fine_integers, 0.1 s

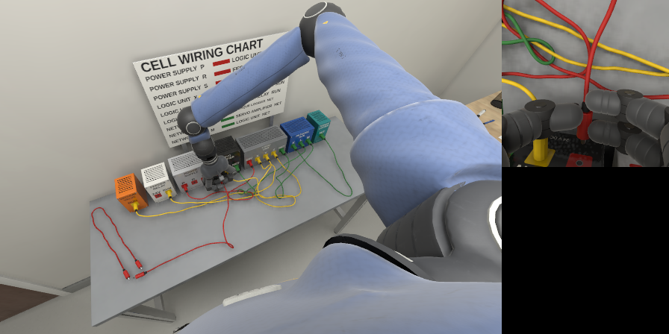R 645 -153 52, -1 -15 -99, -2 99 -15, 3, tips 0 -14 159, 15 9 161, -15 13 161. Base. Head -26 52. Camera 126 -38 828, 56 -27 -79, -44 -90 0
64457,-15270,5185,260,-31197,2401,271,0,-1388,15893,1517,925,16074,-1517,1342,16067,0,0,0,-4512,8993

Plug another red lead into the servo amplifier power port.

64820,-15245,4948,274,-31256,2385,0,0,494,14582,1517,-604,15050,-1517,-392,15058,0,1,-2,-4522,8995
